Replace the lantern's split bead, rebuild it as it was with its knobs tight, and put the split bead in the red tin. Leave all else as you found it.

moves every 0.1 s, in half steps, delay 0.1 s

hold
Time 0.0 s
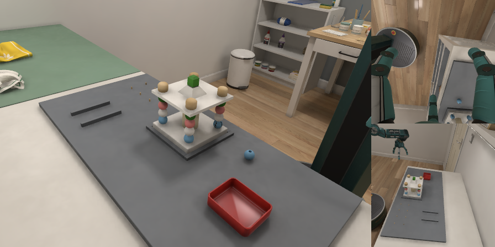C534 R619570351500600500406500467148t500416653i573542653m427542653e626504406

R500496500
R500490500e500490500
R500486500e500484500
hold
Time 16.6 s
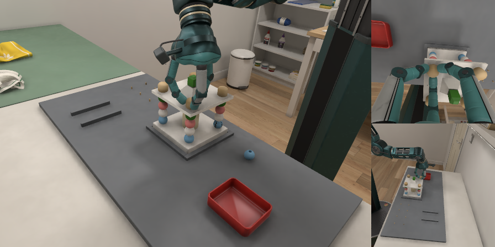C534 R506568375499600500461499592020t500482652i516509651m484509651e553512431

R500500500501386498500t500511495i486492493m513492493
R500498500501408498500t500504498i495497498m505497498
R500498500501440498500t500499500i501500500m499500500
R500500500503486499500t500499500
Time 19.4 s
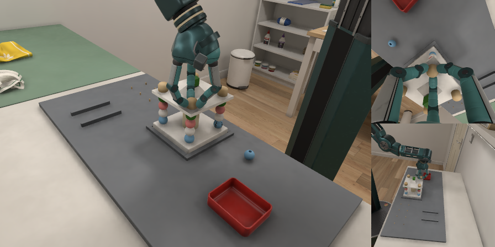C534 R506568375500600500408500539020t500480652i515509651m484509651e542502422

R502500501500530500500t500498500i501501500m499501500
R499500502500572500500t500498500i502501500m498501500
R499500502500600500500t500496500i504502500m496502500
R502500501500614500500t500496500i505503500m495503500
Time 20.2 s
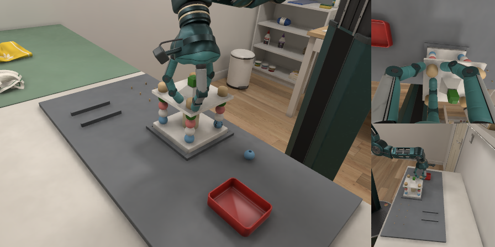C534 R506568376500600501481499598035t500474652i522513652m478513652e556514432

R501500498498612499500i496498500m508496500
R501500498497578501500t500505500i495497500m505497500
R501500498499542502500t500505500i496498499m501500499
Rt500502499i496498498m505497498
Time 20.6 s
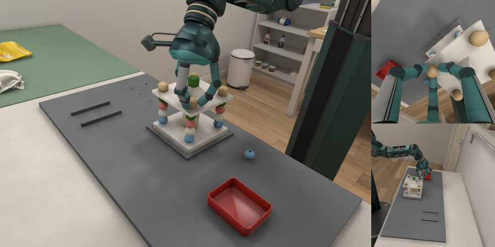C534 R506568376500600500551500586025t500479652i518510653m482510653e564518435

R500502500500504500500t500507496i490494494m513492493
Rt500510494i486492492m516491491
Rm515491492
R498498499500498500500t500509496
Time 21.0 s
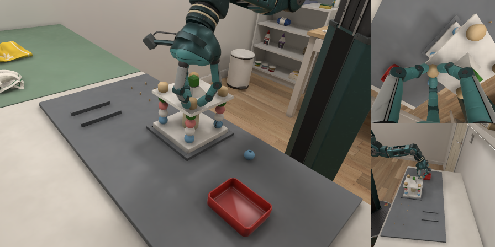C534 R506568375500600500557500582020t500481651i516509651m484509652e565518435

R498498499500492500500m514492493
R500500500500478500500
R499500502500442500500
R499500502503406499500
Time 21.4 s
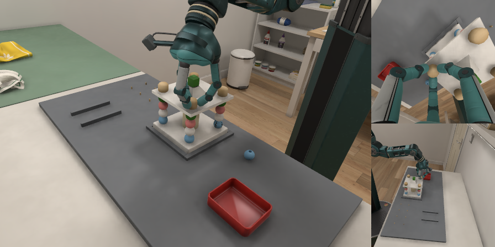C534 R507568375500600500547500588020t500481651i516509651m484509652e564518435

R499500502500388500500m515492493
R499500502500382500500t500511495i485492492m517491491
R499500502500382500500t500513494i483490490m519489489
R499500502501382498500i482490490
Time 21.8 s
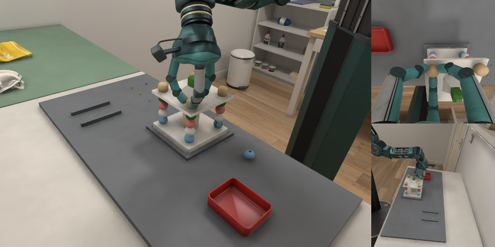C534 R506568375499600500471499596020t500481651i515509651m484509652e556514432

R497500501501382498500m519489489
R499500502501386498500t500510495i486492492m515492492
R500498500501410498500t500504499i495497498m505497498
R500498500501440498500t500499500i501500500m499500500
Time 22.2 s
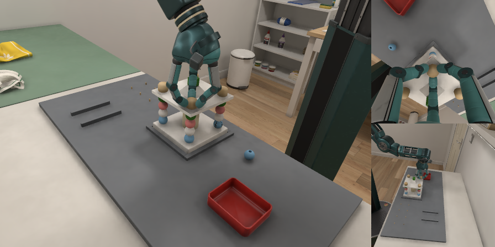C534 R506568375499600500411499545020t500481651i515509651m484509652e545504424

R499500502500486500500t500499500i501501500
R499500502500530500500t500498500i502501500m499501500
R501500503500572500500t500498500i502501500m498501500
R502500501500600500500t500496500i505503500m495503500
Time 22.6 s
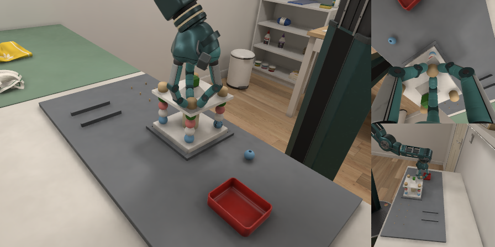C534 R506567375500600500410500544025t500478652i517510652m482510652e542502422

R502502501500614500500t500495500
R502500501500618500500t500497500i504502500m496502500
R502500501500618500500
R502500501500618500500t500502501i499499501m502499501
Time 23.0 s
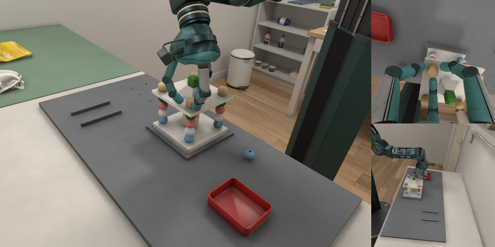C534 R506568376500600501470499595035t500474652i522513652m478513652e552512430

R502500501499618502500t500508500i497498500m504498500
R501500498499610502500t500504500i497498500
R502500496497578501500t500505500i496498500m505497500
R501500498497540501500t500499500i496498500
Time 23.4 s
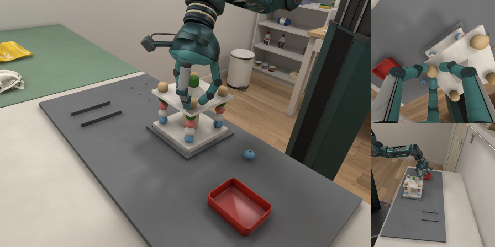C534 R506567375500600500547500588027t500479652i519511652m481511652e563517434

R500500500500508500500t500499500i496498500m504498500
R500500500500482500500t500503499i497499499m504498498
R499502502503442499500t500509497i492496496m509495495
R499502502502406501500t500513494i486492492m515492491
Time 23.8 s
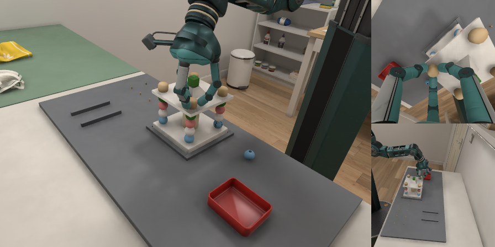C534 R507567376500600500547500588022t500480652i517510652m483510652e564518435

R499500502500388500500t500515493i483490490m517490490
R499500502498382499500t500516493i482490489m519489489
R499500502501380498500t500515493m518490489
R497500501501382498500
